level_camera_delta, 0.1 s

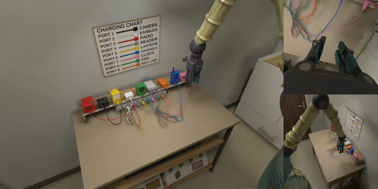R 284 630 860, 0 100 -1, 91 0 41, 40. Base. Camera 852, -4 64 76, 100 5 0

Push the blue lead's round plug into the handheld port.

R500499499500500500500 B500500500
